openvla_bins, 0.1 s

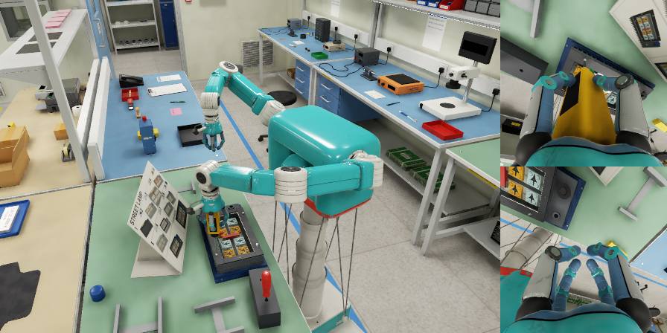R -156 -84 1584, 3 85 53, 4 -53 85, 17, tips 0 -15 123, 16 0 123, 0 15 123, -15 0 123. L -127 202 1286, 3 85 53, -100 1 4, 35, tips 0 26 122, 24 0 122, 0 -23 122, -24 0 122. Base. Camera 1071, -3 -85 -53

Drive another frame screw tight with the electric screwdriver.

128 128 128 128 128 128 34 128 128 128 128 128 128 128 128 128 128 128 128 128 127 127 128 128 128 41 128 128 128 128 128 128 128 128 128 128 128 128 128 128 128
